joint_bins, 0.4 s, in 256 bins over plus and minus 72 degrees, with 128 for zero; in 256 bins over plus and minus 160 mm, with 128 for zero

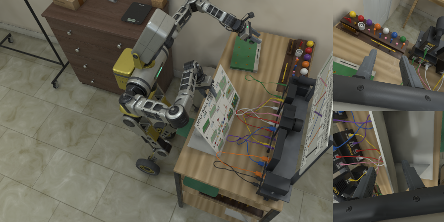R joints 110 15 -90 116 81 -93 12, 392 5 1070, 50 -1 -87, -87 2 -50, 51. L joints 135 73 -122 109 -119 63 58, 544 410 1146, 79 23 -58, 28 -96 0, 45. Torso joints 406. Base. Camera 582 -847 2292, -26 47 -84, 93 37 -7

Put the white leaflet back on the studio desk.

130 128 131 129 131 126 129 117 128 128 128 128 128 128 128 104 128 128 128 128
